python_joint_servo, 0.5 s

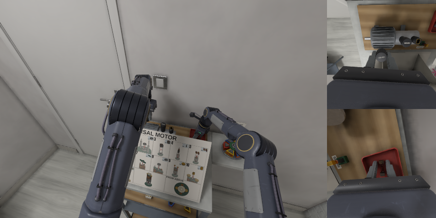R joints -5 77 13 40 -20 62 -62, 673 -33 31, 5 25 -97, 98 -20 0, 25. L joints -25 50 -51 65 18 74 158, 587 256 207, 0 0 -100, -10 -100 0, 30. Torso joints 584. Base. Camera 57 22 747, 74 19 -64, 25 -97 0
right.servo_j([-0.085, 1.344, 0.222, 0.704, -0.357, 1.087, -1.081])
right.gripper.move(0.025)
left.servo_j([-0.436, 0.875, -0.889, 1.127, 0.309, 1.300, 2.762])
left.gripper.move(0.030)
torso.move(0.584)
base.move(0.000, 0.000, 0.000)

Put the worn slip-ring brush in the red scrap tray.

right.servo_j([-0.089, 1.328, 0.225, 0.706, -0.354, 1.101, -1.078])
right.gripper.move(0.028)
left.gripper.move(0.000)
